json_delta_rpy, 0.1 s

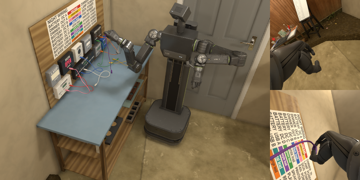R 412 -488 1267, -25 -97 -8, 47 -19 86, 7, tips 14 25 90, 15 51 92, 6 38 52, -8 37 46, -19 36 43. L 472 241 1062, 5 -13 -99, -94 -35 0, 12, tips 14 -22 91, 14 -57 91, 5 -36 62, -8 -34 56, -18 -33 50. Base. Camera 1854 414 2120, -70 -31 -64, -42 91 3

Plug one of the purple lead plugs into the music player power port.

{"right": {"grip": 0.00}, "base": {"forward": 1.1, "left": -0.2, "turn_left": 2.0}}
